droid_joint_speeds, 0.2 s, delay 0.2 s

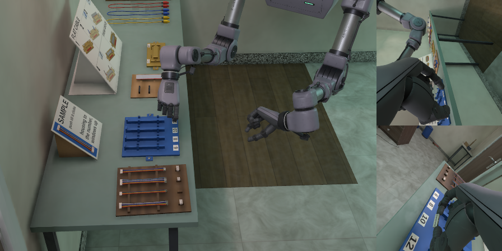R joints 21 1 96 17 -81 -34, 587 -232 56, 10 -7 -99, 83 56 4, 12, tips 15 27 108, 22 63 109, 5 44 67, -12 41 60, -27 38 55. L joints 29 -1 83 66 -105 -127, 554 61 85, 43 -60 -67, 73 67 -13, 19, tips 15 -23 124, 23 -70 126, 5 -44 74, -11 -40 66, -27 -37 59. Torso joints 437. Base. Camera 1772 534 1146, -67 -40 -62, -51 86 1

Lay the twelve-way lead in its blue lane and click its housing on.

[0.33, 0.14, -0.50, 0.52, -0.19, 0.40, 1.00, 0.000, 0.000, 0.000, 0.000, 0.000, 0.000, 0.000, 0.000, 0.000, 0.000, 0.000, 0.000, 0.000, 0.000, 0.000, 0.00, 0.00, 0.00, 0.00, 0.00, 0.00, 0.80, 0.000, 0.000, 0.000, 0.000, 0.000, 0.000, 0.000, 0.000, 0.000, 0.000, 0.000, 0.000, 0.000, 0.000, 0.000, 0.000, 0.000, 0.000, 0.00]
